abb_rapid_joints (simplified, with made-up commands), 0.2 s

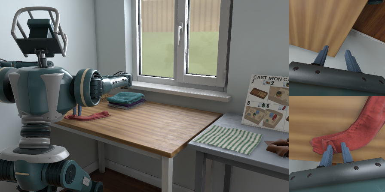R joints 87 18 -92 107 -95 82 101, 376 16 797, 2 9 -100, -19 -98 -10, 25. L joints 108 50 -102 113 90 -98 -44, 431 254 885, 8 26 -96, -96 27 -1, 47. Torso joints 262. Base. Camera -1077 -688 1291, 95 18 -24, 18 -98 -1
T_ROB_R: MoveAbsJ [86.5,17.5,-92.4,107.2,-95.4,82.2,100.8], v10, fine, tool0;
T_ROB_R: g_MoveTo 24.6;
T_ROB_L: MoveAbsJ [107.5,50.3,-102.2,113.4,89.7,-97.9,-44.5], v10, fine, tool0;
T_ROB_L: g_MoveTo 46.9;
Set_torso [262.2];
Set_base [0.0,0.0,0.0];

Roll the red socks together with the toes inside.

T_ROB_R: MoveAbsJ [88.2,15.8,-91.6,105.6,-93.0,84.9,100.8], v80, fine, tool0;
T_ROB_R: g_MoveTo 29.6;
Set_base [0.1,-0.1,0.0];
